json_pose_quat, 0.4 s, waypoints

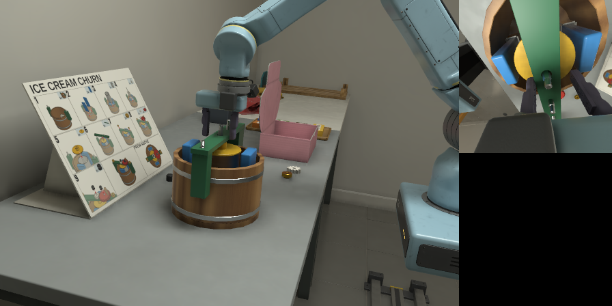R 573 144 178, 0 0 -100, 100 0 0, 50. Base. Camera 320 1040 407, 26 -92 -28, -95 -29 7
{"arm": {"position": [0.573, 0.144, 0.178], "rotation": [0.001, 0.706, 0.708, -0.001], "gripper": 0.050}, "base": [0.000, 0.000, 0.000]}

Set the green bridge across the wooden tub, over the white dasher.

{"arm": {"position": [0.564, 0.125, 0.213], "rotation": [0.001, 0.698, 0.716, 0.001]}}
